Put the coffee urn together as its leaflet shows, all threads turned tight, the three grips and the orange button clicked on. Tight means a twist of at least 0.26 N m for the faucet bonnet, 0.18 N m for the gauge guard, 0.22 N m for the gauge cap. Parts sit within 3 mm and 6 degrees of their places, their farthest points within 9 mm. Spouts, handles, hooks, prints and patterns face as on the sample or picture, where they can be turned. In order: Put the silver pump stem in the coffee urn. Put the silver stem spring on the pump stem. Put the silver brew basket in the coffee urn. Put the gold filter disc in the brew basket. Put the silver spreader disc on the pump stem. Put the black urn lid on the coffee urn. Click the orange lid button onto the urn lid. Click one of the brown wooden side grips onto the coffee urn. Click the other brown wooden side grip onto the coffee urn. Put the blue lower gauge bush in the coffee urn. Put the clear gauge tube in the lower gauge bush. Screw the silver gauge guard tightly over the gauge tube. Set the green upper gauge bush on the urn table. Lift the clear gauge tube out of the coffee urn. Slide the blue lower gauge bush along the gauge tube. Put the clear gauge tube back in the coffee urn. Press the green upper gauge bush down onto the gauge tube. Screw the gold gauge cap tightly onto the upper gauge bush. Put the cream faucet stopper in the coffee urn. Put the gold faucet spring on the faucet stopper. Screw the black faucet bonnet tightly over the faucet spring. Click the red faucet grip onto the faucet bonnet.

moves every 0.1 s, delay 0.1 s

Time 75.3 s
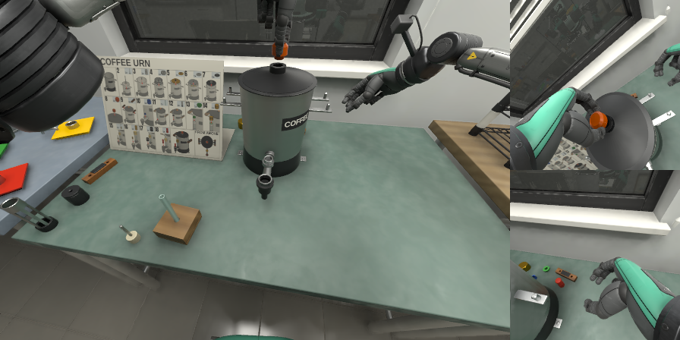C546 R568564379443582506527511596038t515521624i524573625m507574625r490540566l478539559e608527269 L514525368499600502485502401028t515475624i524433625m507432625r490457556l478458551e451509291 E502530

hold
L500503500
L499506501
L499509501
L499509500
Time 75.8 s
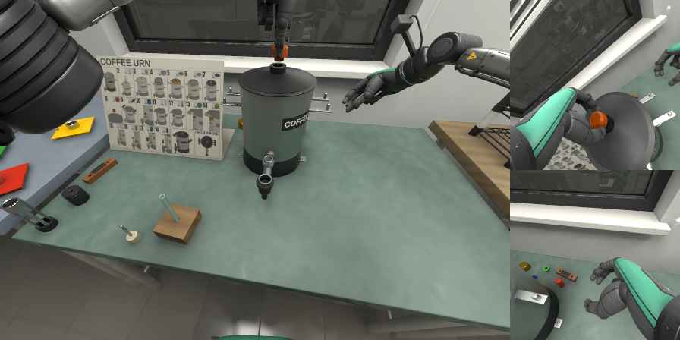C546 R568563379443582506527511596038t515521624i524573625m507574625r490540566l478539559e608527269 L514527368500600503485503401028t516475624i524433625m507432625r490457556l478458551e450510291 E502530

L500509500
L500508500
L500506500
hold
Lm499509497
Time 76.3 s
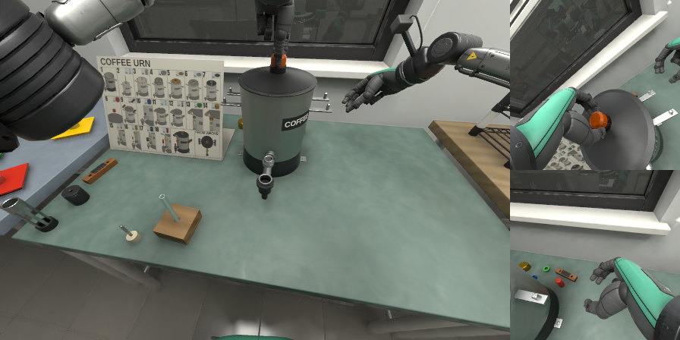C546 R568563379443582506527511596038t515521624i524573625m507574625r490540566l478539559e608527269 L514531369500600503485503401028t516476624i524433625m507433625r490457556l478458551e448513292 E502530

hold
hold
L500505500t503470490i498515496m499514495e498498500
L500508500t504463485i497519494m499518493
L500511500t504462484
L499514501t504462484i497520493m500518492
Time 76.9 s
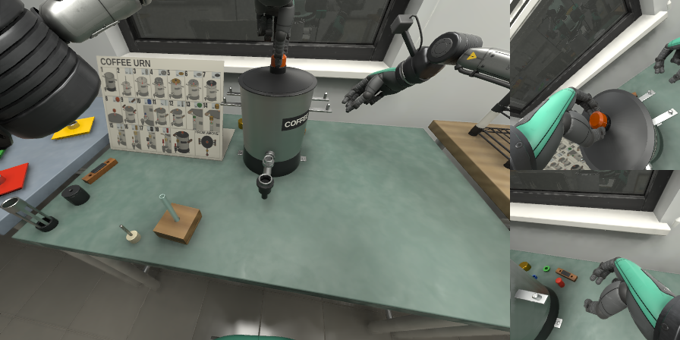C546 R568563379443582506527511596038t515521624i524573625m507574625r490540566l478539559e608527270 L514531369500600503485503401027t516475624i524433625m505433625r490457556l478458551e448512292 E502530

L499517501i497521493m500519492
L499520501
L500520502
hold
hold
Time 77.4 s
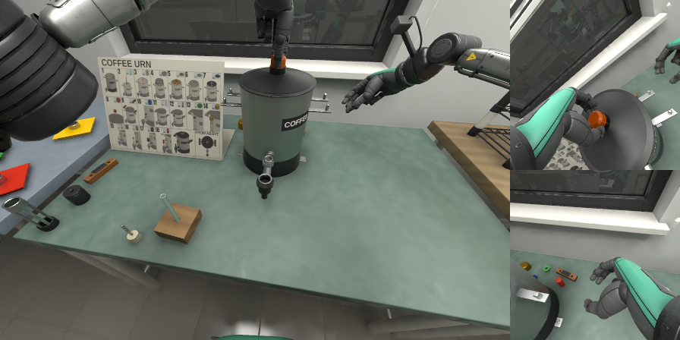C546 R568563379443582506527511596038t515521624i524573625m507574625r490540566l478539559e608527270 L514532369501600505485505401026t515473624i524432625m504433625r490457556l478458551e446513293 E502530

R497511504500499500500 L500514501
R493521506500498500500 L500508501
R489531506499497500500 L500502501
R487533505499496500500 L500497500498500501500t503471490i498516496m501515495
R488529503 L500498499t501490498i499505499m501505499
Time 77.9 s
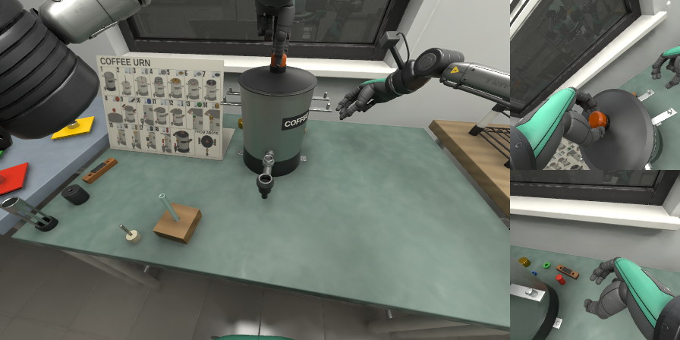C546 R565572380443582504524512596038t515521624i524573625m507574625r490540566l478539559e606530271 L514531368500600503485503401026t515474624i524432625m504433625r490457556l478458551e447512292 E502530

R491521502500498500500 L500500499t500500499i500499500m500499500
R495511500 Lt500500499i500498500
L500500499t500501500i500498500m499498500
L500499500t500501500i500498500m500498500
L500497500t500506500i500495500m500495500r500501501l500501501
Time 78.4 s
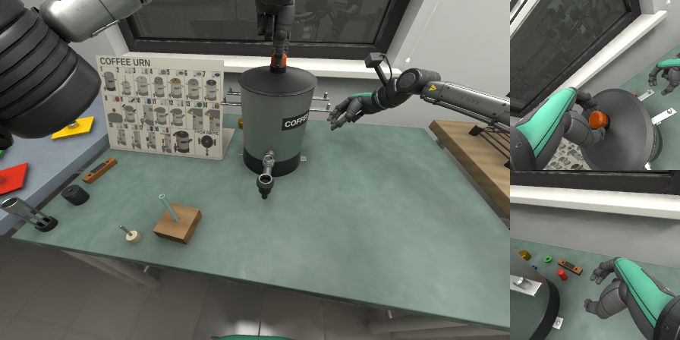C546 R562580381443582502521512597038t515521624i524573625m507574625r490540566l478539559e604534273 L514531368500600502485502401032t516476624i524429626m504430625r490457556l478458551e448512292 E502530

L500487500t500508500i500493499m501492499r500501502l500501504
L500479499t500502501i500499500m501498500r500502506l500501503
L495478497499502500500m501501500r500501504l501501505
L488483494497504500500m501503500r500501507l501501504
R499500500 L474484489494506501500l501501504
